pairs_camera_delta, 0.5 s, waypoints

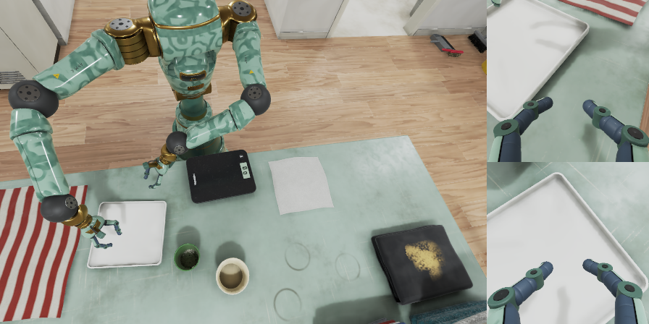R -356 211 659, 33 63 70, -49 75 -45, 24, tips 0 -18 96, 0 18 97. L -295 60 746, -64 66 39, -57 -75 33, 25, tips 0 18 96, 0 -18 97. Camera 782, 11 -43 -89

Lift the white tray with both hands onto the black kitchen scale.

R: position x=-39 y=+15 z=-19 rotation rx=-5.3 ry=+15.0 rz=+26.6 grip=-2 thumb thumb_x=+0 thumb_y=+1 thumb_z=+0 index index_x=+0 index_y=-1 index_z=-1 | L: position x=+28 y=+30 z=-19 rotation rx=+0.1 ry=-16.3 rz=-27.2 grip=-3 thumb thumb_x=+0 thumb_y=-1 thumb_z=+1 index index_x=+0 index_y=+0 index_z=-1
